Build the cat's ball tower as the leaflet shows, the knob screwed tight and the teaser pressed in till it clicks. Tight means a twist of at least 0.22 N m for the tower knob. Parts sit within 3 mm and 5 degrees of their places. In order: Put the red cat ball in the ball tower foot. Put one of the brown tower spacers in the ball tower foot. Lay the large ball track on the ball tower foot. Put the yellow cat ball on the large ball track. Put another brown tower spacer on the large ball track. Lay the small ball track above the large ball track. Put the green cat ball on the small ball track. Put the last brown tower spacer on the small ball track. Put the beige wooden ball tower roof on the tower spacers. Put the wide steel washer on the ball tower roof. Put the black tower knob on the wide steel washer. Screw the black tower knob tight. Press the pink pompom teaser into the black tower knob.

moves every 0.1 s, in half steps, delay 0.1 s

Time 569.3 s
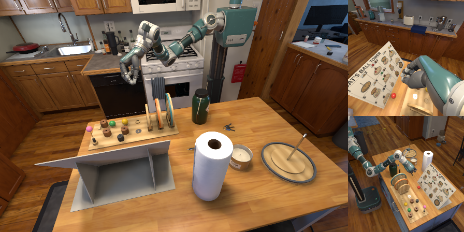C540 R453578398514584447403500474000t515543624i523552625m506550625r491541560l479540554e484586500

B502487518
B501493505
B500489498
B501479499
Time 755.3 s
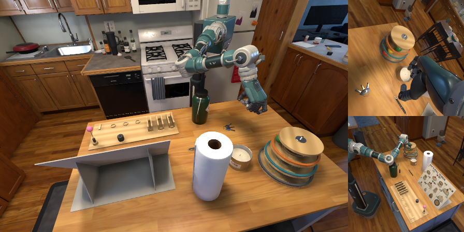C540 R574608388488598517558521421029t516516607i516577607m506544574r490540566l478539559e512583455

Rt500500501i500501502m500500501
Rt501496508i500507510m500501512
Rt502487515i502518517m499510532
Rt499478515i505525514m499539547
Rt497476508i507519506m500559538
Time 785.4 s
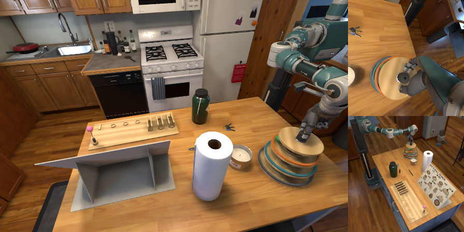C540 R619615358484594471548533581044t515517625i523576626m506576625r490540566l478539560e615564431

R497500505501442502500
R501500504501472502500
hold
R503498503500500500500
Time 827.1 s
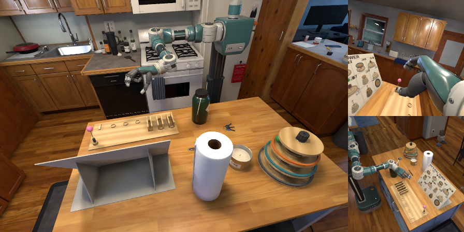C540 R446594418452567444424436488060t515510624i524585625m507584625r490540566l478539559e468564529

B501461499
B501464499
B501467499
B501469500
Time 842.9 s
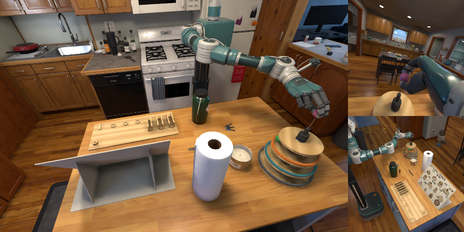C540 R618589357530573439479442421020t515528624i523563625m506563625r490543556l478542551e535563447

Rt502520494
Ri498490497
Rt501515496i499492497m500494497
Rt500505499i500497499m500498499
Rt500499500i500501500m500501500
Rt500499500i500502500m500502500
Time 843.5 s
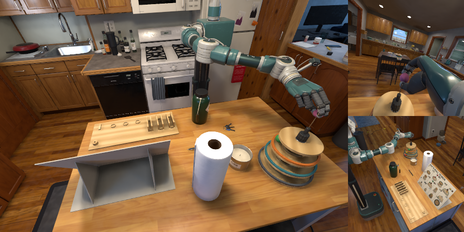C540 R618588357530573439479443421022t515526624i524563625m506563625r490543556l478542551e535563447

Rt500499500i500503500m500502500
Rt500499500i500503500m500502500
Rt501496499i500506500m500506500r500499501l500499501
Rt501494499i500507500m500508500r500499502l500500503
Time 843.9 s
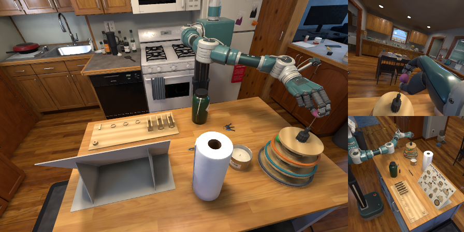C540 R618588357530573438479442421028t514523625i524566625m506566625r490543556l478542551e535562447

Rt501496499i500506500r500498506l500499504
Rt500499500r500499504l501497504
Rr500498506l501498505
Rr500499505
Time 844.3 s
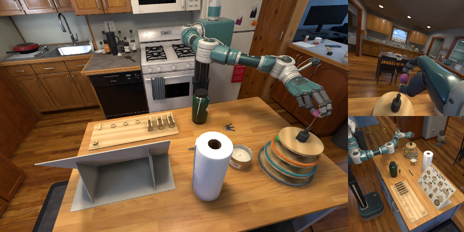C540 R618588357530573439479442421039t515519624i523573625m506573625r490541561l478540556e535562447

hold
Rt500501500l500500502
Rr500500501
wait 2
R497490511t500494500i500507500m500506500
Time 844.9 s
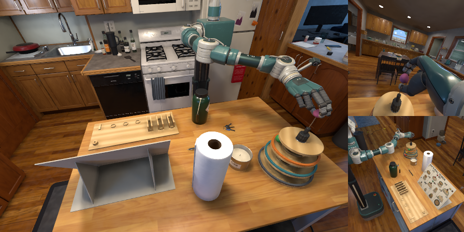C540 R618588357530573439479442421038t515520624i523573625m506573625r490540566l478539560e535562447

R493480519t500488500i500512500m500512500
R487466529
R484456538i500507500
R479444545e462464498
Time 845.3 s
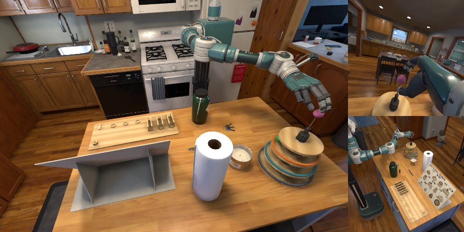C540 R617584361530573438479442421059t515510624i524584625m506584625r490540566l478539560e532561447

R479434550
R476428555
R476426556
R479436550
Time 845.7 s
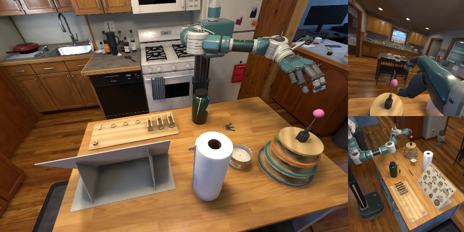C540 R611571371530573438478442421062t515508624i524585625m506585625r490540566l478539560e523553446

R484450540e478466504
R492470525e487476504
Re496492501
hold
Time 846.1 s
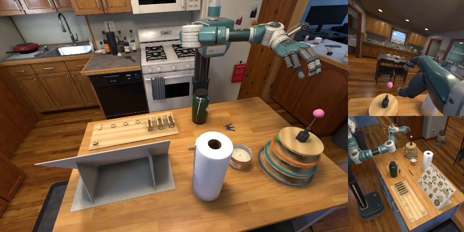C540 R608562378530573439478442421062t515508624i524585625m506585625r490540566l478539560e518546447

hold
hold
R501498504498500501500
hold
hold
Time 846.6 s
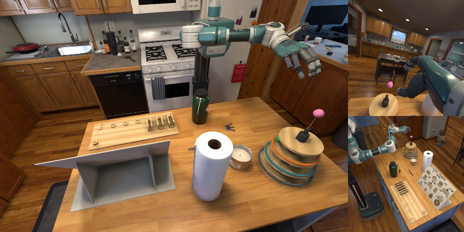C540 R608562377530573438478442421062t515508624i524585625m506585625r490540566l478539560e518547447

R503500503
hold
hold
hold
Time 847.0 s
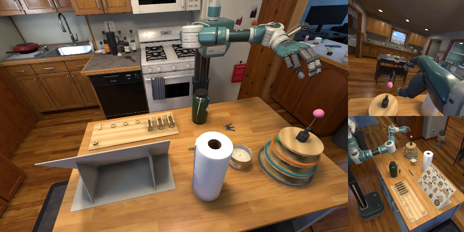C540 R608562377530573438478442421062t515508624i524585625m506585625r490540566l478539560e518547447

hold
hold
hold
hold
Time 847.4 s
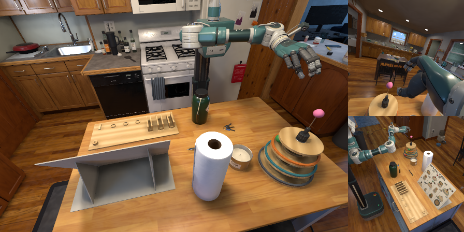C540 R608562377530573438478442421062t515508624i524585625m506585625r490540566l478539560e518547447

done
